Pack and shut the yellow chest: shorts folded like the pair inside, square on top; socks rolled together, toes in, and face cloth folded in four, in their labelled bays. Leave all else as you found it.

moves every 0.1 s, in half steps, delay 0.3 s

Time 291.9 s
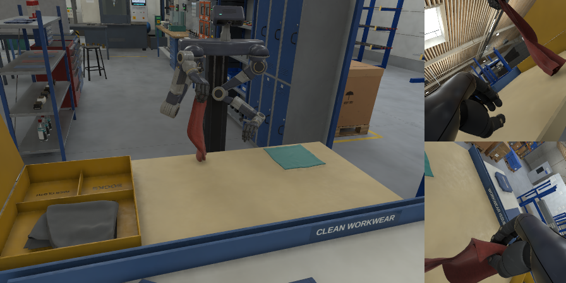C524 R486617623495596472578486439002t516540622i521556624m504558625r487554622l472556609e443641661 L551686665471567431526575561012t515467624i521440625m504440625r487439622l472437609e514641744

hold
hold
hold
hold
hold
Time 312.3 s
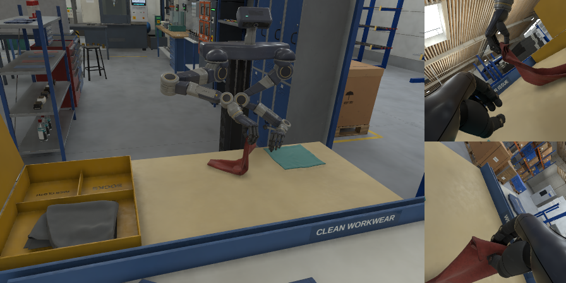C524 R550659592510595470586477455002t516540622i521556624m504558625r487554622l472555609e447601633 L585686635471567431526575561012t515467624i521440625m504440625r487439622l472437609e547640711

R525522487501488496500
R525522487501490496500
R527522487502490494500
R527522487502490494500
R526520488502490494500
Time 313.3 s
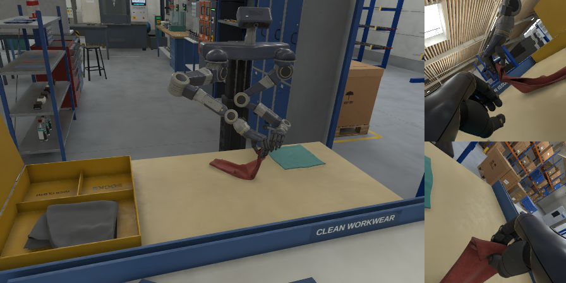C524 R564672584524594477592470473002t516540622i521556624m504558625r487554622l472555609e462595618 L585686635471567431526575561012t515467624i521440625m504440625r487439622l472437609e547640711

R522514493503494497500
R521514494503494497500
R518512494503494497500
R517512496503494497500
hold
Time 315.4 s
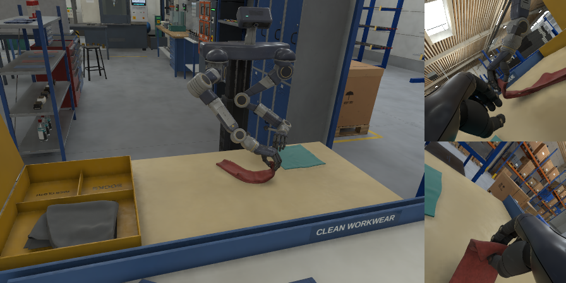C524 R579686581539592490591460488002t516540622i521556624m504558625r487554622l472555609e486595608 L590686631477567429521574564012t515467624i521440625m504440625r487439622l472437609e548640708

R496520505501498490500e491540508 L516500490500492500500
R496516505502498491500e491536508 L514500491500492500500
R496514505501500493500e489532509 L512500492498492499500
R496512505500500494500e489528509 L511500494498494499500
R497506503
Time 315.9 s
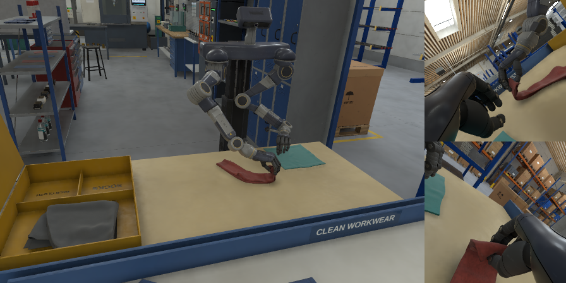C524 R579692582547588493587452489002t516540622i521556624m504558625r487554622l472555609e484605609 L594687627482567428516574565012t515467624i521440625m504440625r487439622l472437609e548640706

R499502502501500498500
hold
hold
L502500501
hold
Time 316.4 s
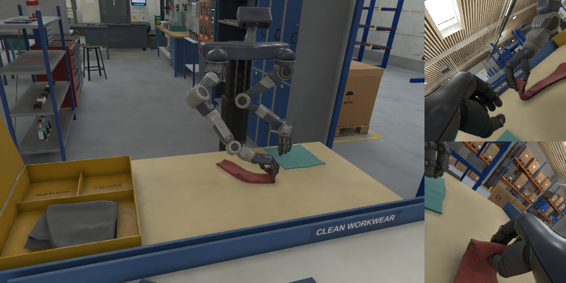C524 R578694582550587494586450489002t516540622i521556624m504558625r487554622l472555609e482609611 L596687626485567427514574565012t515467624i521440625m504440625r487439622l472437609e548640705

R500498503498500499500
R497500503498500493500
R495502503499500489500e487530512
R495504503498500487500
R495504503498500485500
R495504503498500485500
R495506503499500486500
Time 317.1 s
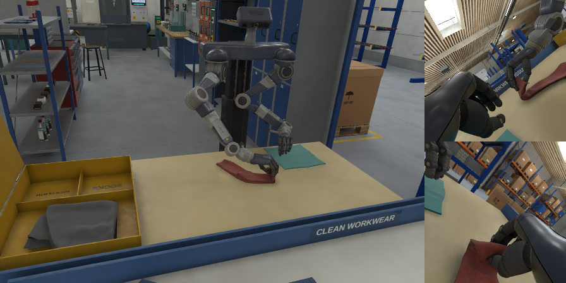C524 R577694582555583493583445490002t516540622i521556624m504558625r487554622l472555609e479614613 L596687626485567427514574565012t515467624i521440625m504440625r487439622l472437609e548640705

R495504503499498486500
R496502505498500490500
R497500503498500496500
hold
hold
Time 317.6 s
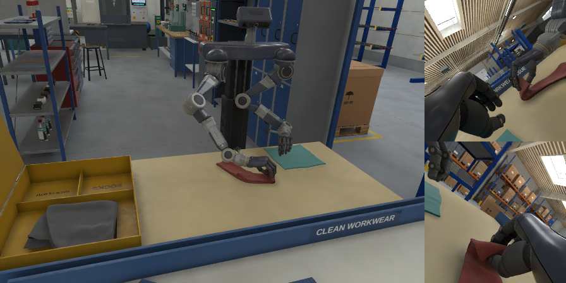C524 R576695583566575492575434491002t516540622i521556624m504558625r487554622l472555609e478621617 L596687626485567427515574565012t515467624i521440625m504440625r487439622l472437609e548640705

hold
hold
R502496501502500510500t500503500l500501500
R502494501504500522500t500499501i499500500m500501500r500503500l500503500
R503494503503500527500t500495501i500503500m500502500r500506500l500506500
R502494501503500527500t500492502i500505501m500504501r500508500l500507500
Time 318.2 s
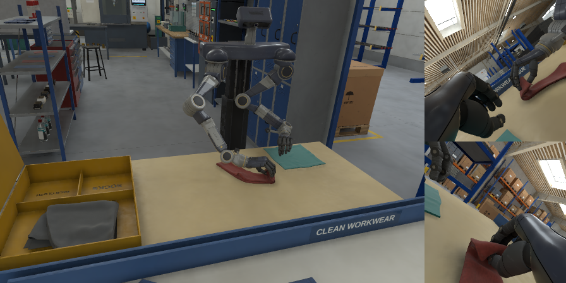C524 R576695583564576492576435491002t516540622i521556625m504558625r487554622l472555609e478620616 L596687626485567427515574565012t515467624i521440625m504440625r487439622l472437609e548640705

R499494502503502527500t500492502i500505501l500506500
R500494503503502527500t500494500i500505500m500504500r500505500l500506500
R500496503503500524500t500496500i500504500m500504500r500504500
R499496502501498520500i500502500
R496496502501500517500t500496500i500504500m500504500r500504500l500504500
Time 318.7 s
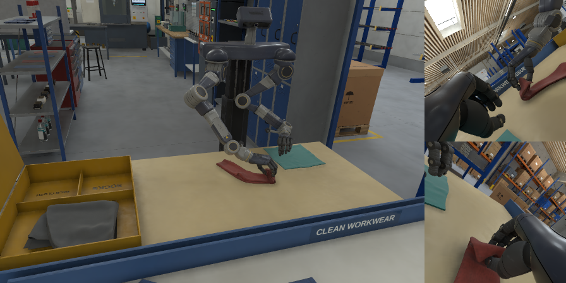C524 R575695583543590495589457488016t515531625i521562625m504562626r487563622l472565609e481606610 L596687626485567427514574565012t515467624i521440625m504440625r487439622l472437609e548640705

R495496503501500514500t500496500e517470493
R495498503502500513500t500495500i500505500m500505500r500505500l500505500e515480495
R496498505501500511500
R496498502499500510500t500495500i500505500m500505500r500505500l500505500
R496498502501500508500
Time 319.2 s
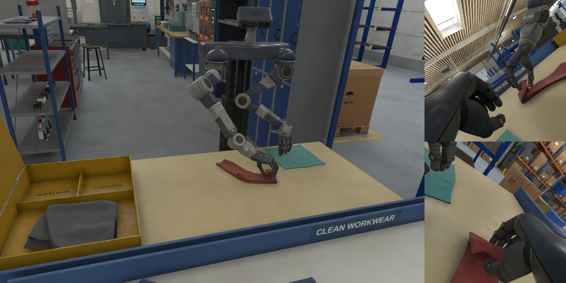C524 R573694583528596497595471488027t515526624i521568625m504568625r487569622l472571609e487596608 L596687626485567427514574565012t515467624i521440625m504440625r487439622l472437609e548640705

R495498503502500507500t500495500i500505500m500505500r500504500l500505500
R495498503500500506500m500503500e504492498
R495498503500500506500t500495500i500505500m500505500r500505500l500505500e504498498
R495498503500500506500i500503500m500503500
R495498503t500495500i500505500m500505500r500505500l500505500
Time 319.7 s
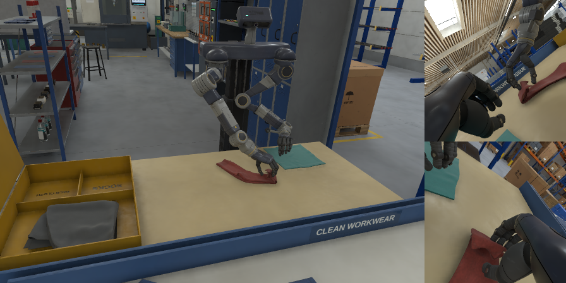C524 R571694583521598498597479487041t515519624i521575625m504575625r487575622l472577609e490592607 L596687626485567427514574565012t515467624i521440625m504440625r487439622l472437609e548640705

R495500503500500503500i500503500m500503500l500503500
R495500503500500506500t500495500i500505500m500505500r500505500l501504500
R496498505i500503500m500503500r500503500
R497498503500500503500t500494500i500505500m500505500r500505500l500505500
R494498500500500503500t500496500i500503500m500503500l500503500e497502500
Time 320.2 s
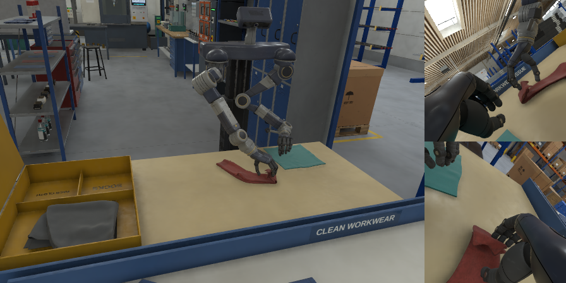C524 R569694583517599498598483487053t515513624i521581625m504581625r487582622l472584609e491590607 L596687626485567427515574565012t515467624i521440625m504440625r487439622l472437609e548640705

R495498503t500495500i500505500m500505500r500505500e497502500
R495500503500500503500l500502499e503496500
hold
R500498503
Rl501499501
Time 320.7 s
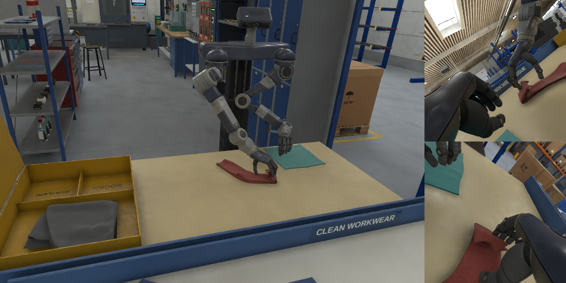C524 R568694583514599499598485487067t515506624i521588625m504588626r487588622l473589609e490589607 L596687626485567427515574565012t515467624i521440625m504440625r487439622l472437609e548641705

hold
Rl500500501
Rl499501500
R500498503
R495496503499500504500
R492494503499500507500l500501500
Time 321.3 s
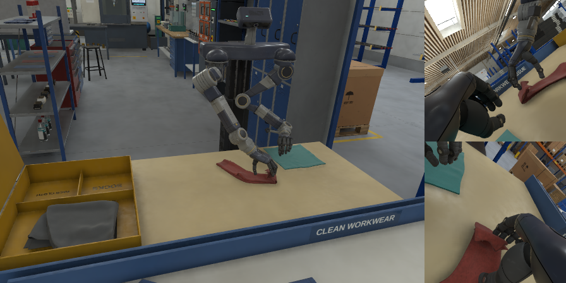C524 R568694583514599499598486487068t515505624i521589625m504589625r487589622l473590609e491588607 L596687626485567427514574565012t515467624i521440625m504440625r487439622l472437609e548641705

R492492503501500508500
R489492504502500507500
R489494504500498506500e499490502
R489496504499498504500
R489498504500500503500
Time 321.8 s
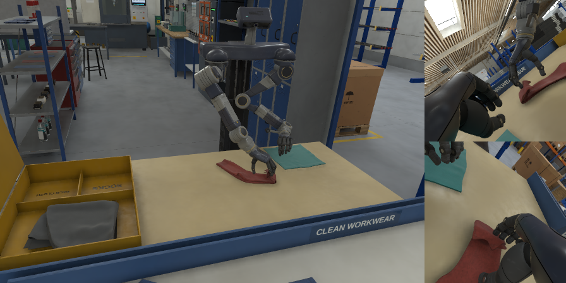C524 R565693584509600499599491487068t515505624i521589625m504589625r487589622l472590609e493584607 L596687626485567427514574565012t515467624i521440625m504440625r487439622l472437609e548641705

R489498504500500503500
R489498504500500503500e494500500
R486498504500500503500e490496502
R488498505500500503500e496494502
R489500504502500504500e502492501
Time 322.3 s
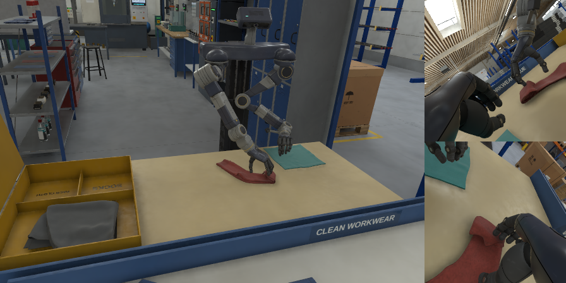C524 R562693584505600499599494488068t515505624i521589625m504589625r487589622l472590609e491582607 L596687626485567427515574565012t515467624i521440625m504440625r487439622l472437609e548640705

R489500504500500506500e506494500
R490500502501500508500e508492499
R490502505502500510500e508494499
R492502503501500508500e506498500
hold
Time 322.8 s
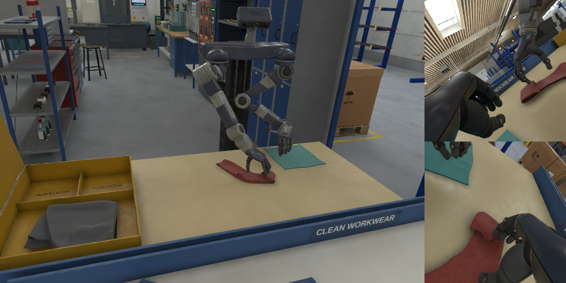C524 R558693585501600500599499488068t515505624i521589625m504589625r487589622l472590609e491580607 L596687626485567427514574565012t515467624i521440625m504440625r487439622l472437609e548640705

hold
hold
R500498503
R500496506500502500500t500501500i500499500m500499500r500499500l500499500
R504490514500508500500l500501500
R511484520500512500500r501495500l500497500
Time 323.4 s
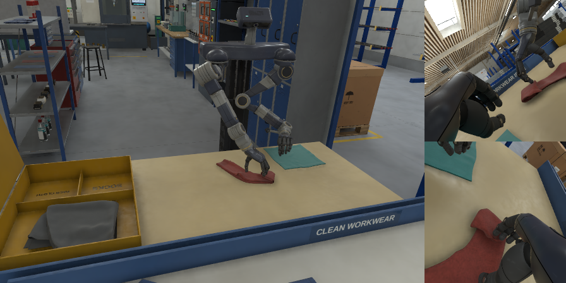C524 R557693585497600500599503488068t515505624i521589625m504589625r487589622l472590609e491580607 L596687626485567427515574565012t515467624i521440625m504440625r487439622l472437609e548641705

R520486520500510500500t500507500i500496500m500498500r500494500l500497499
R527492515t500501500i500499500m500499500r500497500l500499499
R530498505499502502500t500507500i500496500m500497500r500497500l499498499
R533500499t500501500m500496500r500500499l499501500
R532498496500500503500t500505500i500497500m500499500l500501500e530504497
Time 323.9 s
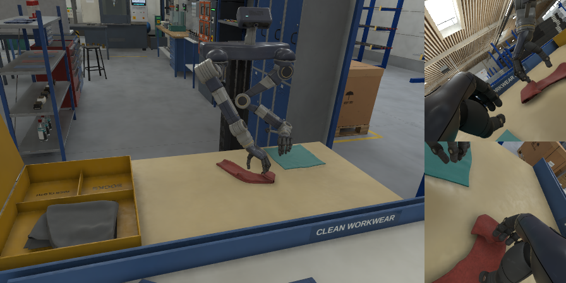C524 R561691589497600501598503481062t515509624i521586625m504587626r487583622l473584610e494577608 L596687626485567427515574565012t515467624i521440625m504440625r487439622l472437609e548641705

R532498496t500499500m500499500r500499500l501500500e527506497
R532498496500500503500t500503500i500498500m500498500l500499500e531504498
R531498495502500504500t500500499i500499500m500499500r500499500e533502499
R531502495500500506500t500502500i500499500r500498500l500497500e535506499
R530508497501500508500t500508500i500495500m500497500r500496500l500495500e538512499
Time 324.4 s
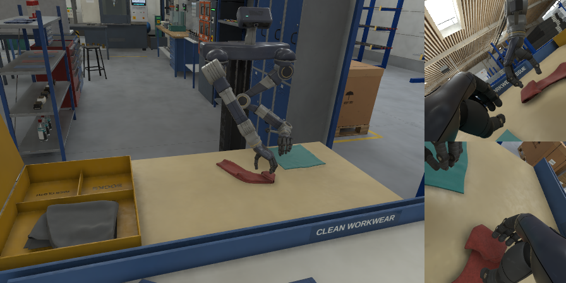C524 R569691587495600501598505480056t515512625i521582625m504584626r487582622l473584609e502577607 L596687626485567427514574565012t515467624i521440625m504440625r487439622l472437609e548640705

R528516498502500513500t500503500m500495500l500497500e541520499
R524520497502500515500t500503500i500495500m500495500r500495500l500496500e540522500
R516524500504500517500t500501500i500497500m500494500e540526500
R510526501501500517500t500503500m500499500r500495500l500495500e536524502
R507522501502500515500t500499500m500499500r500499500l500500499e531520503
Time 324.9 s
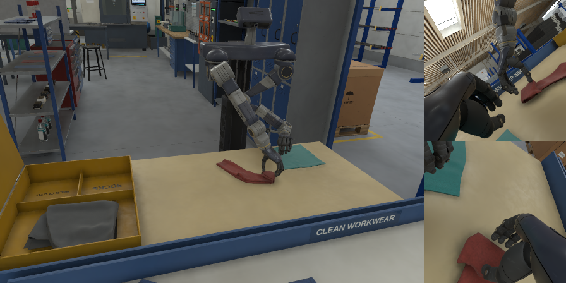C524 R576694586485599503597515481045t515518624i521577625m504579626r487577622l473579609e513580607 L596687626485567427514574565012t515467624i521440625m504440625r487439622l472437609e548641705

R504514501502500513500t500504500i500495500m500494500r500496500l500496500e524518503
R502506501501500511500m500494500e514512502
R500502503501500508500i500495500m500494500r500495500l500494500
R496500502501500508500t500504500i500496500m500495500r500496500
R495500503502500510500t500504500i500495500m500494500r500495500l500495500
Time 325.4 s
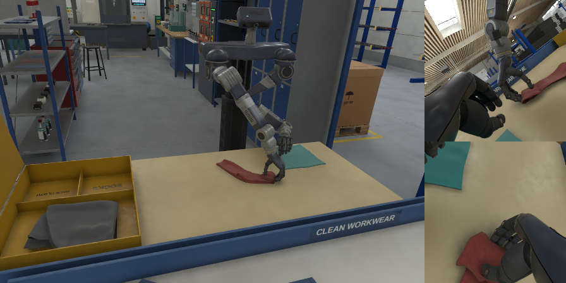C524 R578699586471596506594529482036t515521624i521571625m504572626r487571622l472574609e520585607 L596687626485567427514574565012t515467624i521440625m504440625r487439622l472437609e548640705

R495498503502500510500t500504500i500496500e509504502
R493500505502500510500t500505500
R495500503502500507500t500507499i500497499m500497499r500494500l500494500
Rt501514496i500492498m500495498r500494500l500494500
Rt501516495i500491498m500494498r500494500l500495500
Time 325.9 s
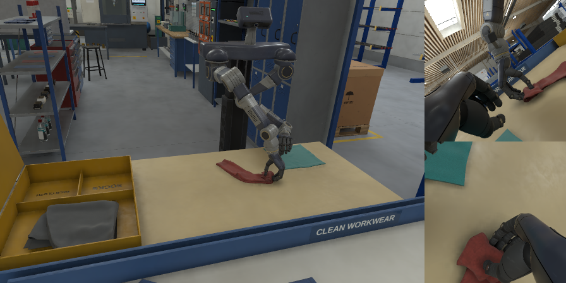C524 R576699586463593507591538482024t515526624i521565625m504565626r487565621l472567609e523585608 L596687626485567427514574565012t515467624i521440625m504440625r487439622l472437609e548641705

Rt501509497i500494499l500497500
Rt500502500i500498500m500498500r500498500l500498500
Rr500498500l500498500
R500498503498500499500t500499501i500499500r500498500l500498500
R499494502497500495500t500498501r500498500l500498500e483500496
R496490502496500489500t500498501i500500501m500499501r500498500l500498500e467498492
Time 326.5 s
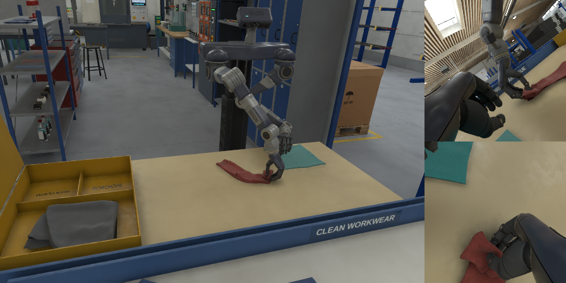C524 R576699586462592508590539482007t516537622i521559624m504559624r487558622l472560609e524585608 L596687626485567427514574565012t515467624i521440625m504440625r487439622l472437609e548641705

R493488502498502485500t500498501e455500490
R495486503497502482500r500498500l500499500e451498492
R492486503496500480500i500499500m500499500r500498500l500498500e450498494
R492486503496500480500r500498500e449500495
R492486503494502479500m500499500e443508495
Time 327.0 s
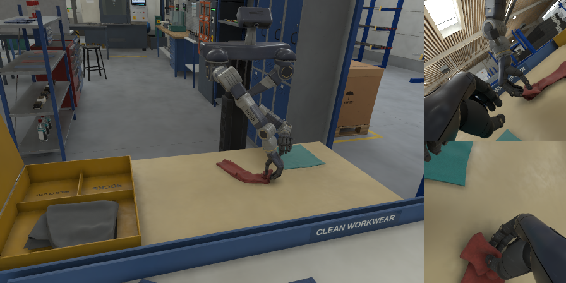C524 R575698586471595506593530481010t515534624i521559625m504559625r487555622l472557609e515584606 L596687626485567427514574565012t515467624i521440625m504440625r487439622l472437609e548640705

R492488503496502478500r500499500e436516497
R489488504496500478500
R486488504494500476500l500499500
R486490507494502473500i500499500
R486490504494504473500
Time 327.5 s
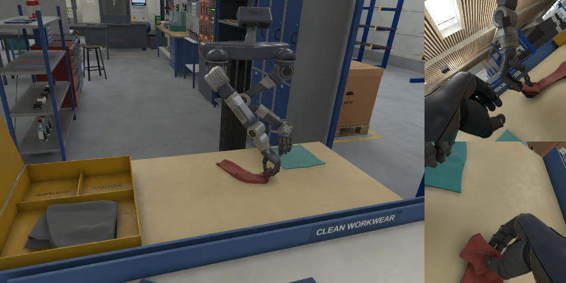C524 R574694586490600502597510479010t515533624i521559625m504558625r487553622l472555609e499586606 L596687626485567427514574565012t515467624i521440625m504440625r487439622l472437609e548640705

R483490504494504473500m500499500r500499500
R482490506494502473500
R481492507494502473500
R479494506494502473500
R480494504494502473500
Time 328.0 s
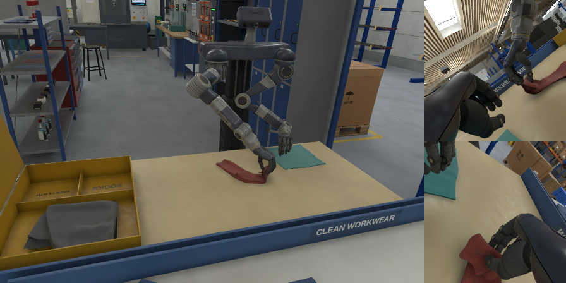C524 R570692586515599495596484477009t515533624i521558626m504557625r487553622l472554609e475601612 L596687626485567427514574565012t515467624i521440625m504440625r487439622l472437609e548640705

R480496504494504473500
R480498504494504473500
R480502504494504473500
R480504504493504475500
R482504506491504477500
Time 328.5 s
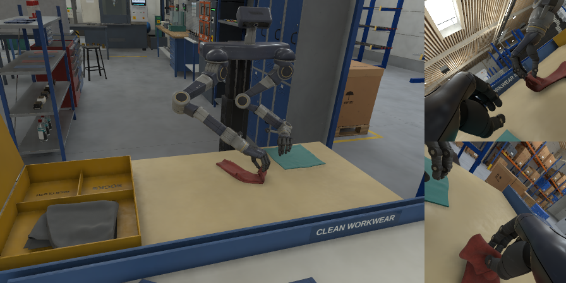C524 R565690587539591489588459476009t515533624i521558626m504557625r487552622l472554609e458630636 L596687626485567427515574565012t515467624i521440625m504440625r487439622l472437609e548640705

R482506506493502478500
R482506506493502478500
R483506504494504479500
R485506502494504479500
R486510504494504482500
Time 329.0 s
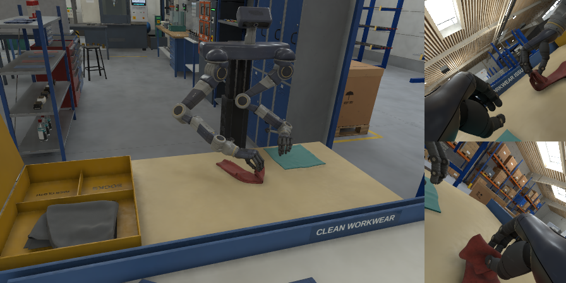C524 R561691587559579481575438477009t515533624i521558626m504557625r487552622l472554609e462650659 L596687626485567427515574565012t515467624i521440625m504440625r487439622l472437609e548640705

R488512505495502485500
R488512505495502485500
R489510504496504486500
R495506503497502492500
hold
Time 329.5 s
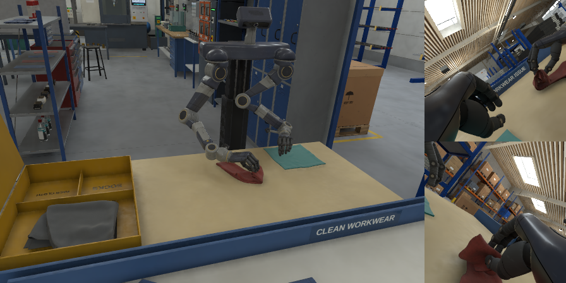C524 R557693588571566475562425479009t515533624i521558626m504557625r487552622l472554609e470657669 L596687626485567427515574565012t515467624i521440625m504440625r487439622l472437609e548640705

hold
hold
hold
R500498503
R500498503502502504500
R500496503507504514500m500501500r500503500l500503500
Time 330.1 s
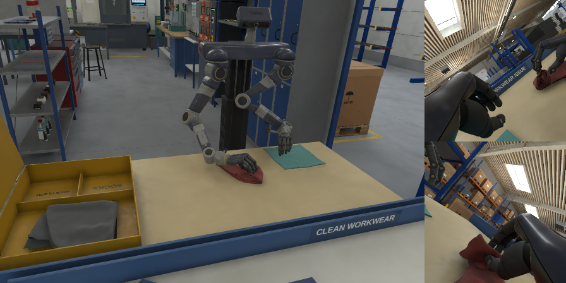C524 R556694588574561473558421479009t515533624i521558626m504557625r487552622l472554609e472659670 L596687626485567427514574565012t515467624i521440625m504440625r487439622l472437609e548640705

R500494503509502521500i500502500m500503500r500507500l500507500
R500496503509502523500m500504500r500508500
R500496503509502523500t500499500i500503500r500507500l500507500
R499496504509502523500m500502500e458464469
R499496504509502523500t500498500i500503500m500502500r500503500l500504500
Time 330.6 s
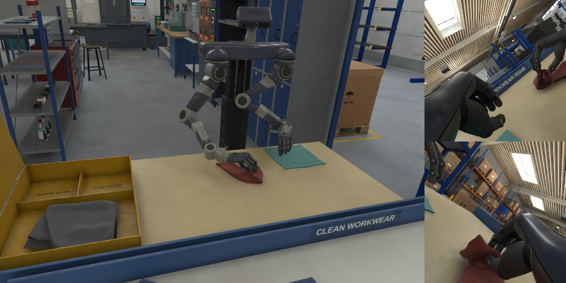C524 R555694588565572475567431474011t515533624i521559626m504560625r487558622l472560609e465655668 L596687626485567427515574565012t515467624i521440625m504440625r487439622l472437609e548640705

R499496504509502523500i500502500m500502500
R497496503509502523500t500497500i500503500m500503500r500503500l500503500
R497496503509500523500
R496496505509500523500t500496500i500503500m500504500r500503500l500503500
R495496506510500525500
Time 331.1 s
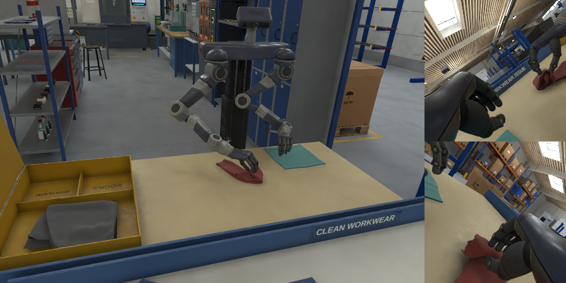C524 R554694589546587481580450467017t515531624i521563626m504563625r487564622l472566609e454641654 L596687626485567427515574565012t515467624i521440625m504440625r487439622l472437609e548640705

R495498506509500523500t500496500i500504500m500504500r500504500l500504500
R492498506509500523500
R489498506510500522500t500495500i500504500m500504500r500504500l500504500
R491496508509500521500r500503500
R489498506507500522500t500496501i500504500m500504500r500504500l500504500
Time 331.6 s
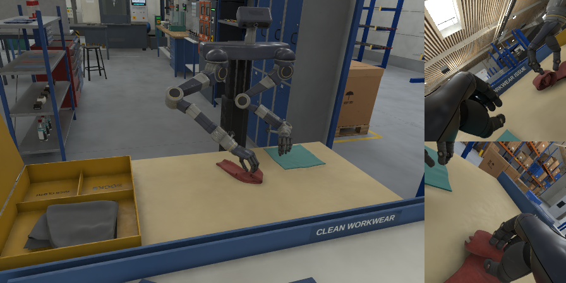C524 R551694590525596490589473464028t515526624i521568626m504568625r487569622l472571609e453611629 L596687626485567427514574565012t515467624i521440625m504440625r487439622l472437609e548640705

R489498506509500523500
R489498506509500523500t500497500i500503500m500503500r500503500l500503500
R489498506509500523500i500502500
R491498508510500522500t500496500i500503500m500503500r500503500l500503500
R492498509509500521500t500497500e557458486
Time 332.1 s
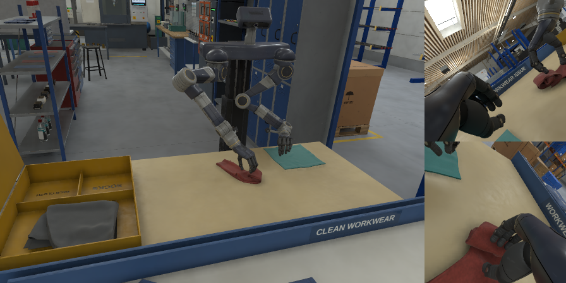C524 R547694592505600498592495462038t515521625i521573626m504574625r487574622l472576609e470586614 L596687626485567427514574565012t515467624i521440625m504440625r487439622l472437609e548640705

R492498506506500518500e532478494
R492498503504500514500e515490498
hold
hold
hold
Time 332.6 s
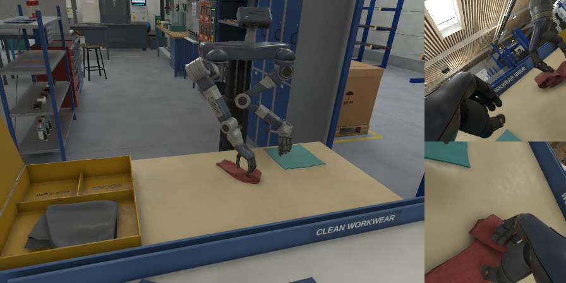C524 R543694593488599505592513463045t515517624i521576626m504577625r487577622l472579609e483576610 L596687626485567427515574565012t515467624i521440625m504440625r487439622l472437609e548641705

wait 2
R497490497500492494500
R492480491498486490500t500499500i500501500m500501500r500501500l501501500
R494478482497486492500
R506484484498490493500i500502500m500502500r500502500l500502500
R519492487t500499500m500501500
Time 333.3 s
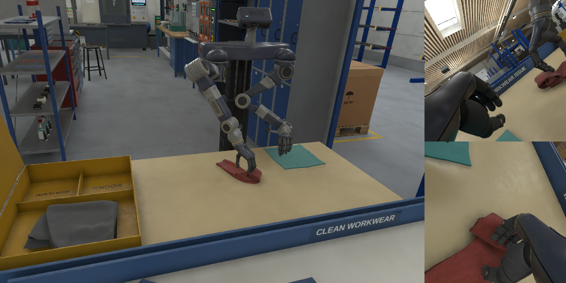C524 R543692592490599504593511466045t515517624i521576626m504577625r487577622l472579609e471583614 L596687626485567427514574565012t515467624i521440625m504440625r487439622l472437609e548641705

R531496492m500501500r500502500
R534496495t500499500l500501500
R531496498t500499500i500501500m500501500
R530498499499500502500
R530498497
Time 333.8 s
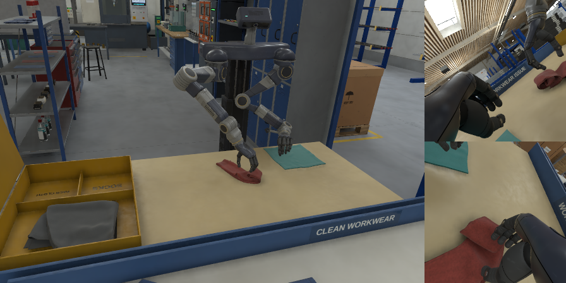C524 R547690588493600503596507472048t515516624i521578626m504578626r487579622l472581609e470588614 L596687626485567427514574565012t515467624i521440625m504440625r487439622l472437609e548641705

R531500495500500503500
R532504496502500507500
R531510495502500513500e553502482
R528516495504500517500e554508483
R521522497506500518500e554506486
